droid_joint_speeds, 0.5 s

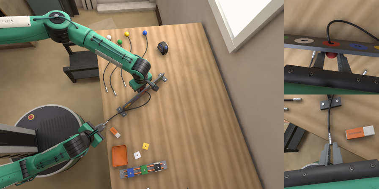R joints 1 -5 -4 127 14 -98 164, 501 -139 817, 46 34 -82, 45 -88 -11, 8. L joints 81 4 -91 49 84 -77 155, 756 -9 851, 8 -7 -99, -94 -33 -5, 29. Torso joints 610. Camera 588 -281 1655, 19 28 -94, 94 -32 10

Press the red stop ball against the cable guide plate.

[0.00, 0.00, 0.00, 0.01, 0.00, -0.01, 0.00, 0.75, 0.01, -0.07, -0.02, -0.09, -0.01, -0.07, -0.05, 0.78, 0.000]
